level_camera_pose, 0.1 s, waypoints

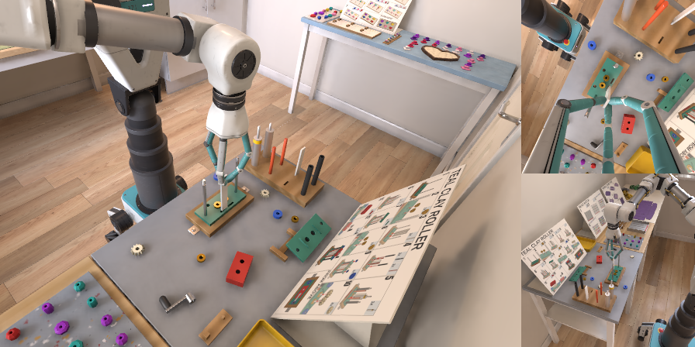R -35 493 489, -2 100 1, 78 3 -63, 3, tips 0 -10 200, 5 4 199, -6 4 200. Base. Camera 637, 7 69 72, 100 -10 0
R491623372498600501578503437003t500500500i500500500m500500500 B500500500

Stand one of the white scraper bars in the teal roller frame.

R491624372497600502578503437000t500507498i497494498m505492497 B500501500
